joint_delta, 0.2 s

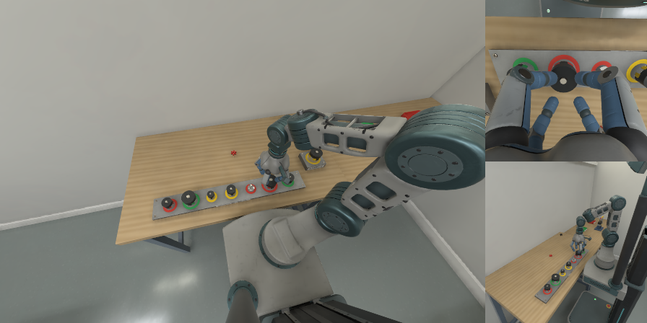R joints 80 -110 -6 135 0 51 -16, 308 -36 90, 0 0 -100, 70 72 0, 46, tips 0 -33 157, 33 0 158, 0 33 158, -32 0 158. Torso joints 575. Base. Head -12 56. Camera 9 148 685, 55 -12 -83, -21 -98 0

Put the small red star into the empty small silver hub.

R453538549441500510489495t500503500i497500500m500497500r502500500 B500500500 E501499
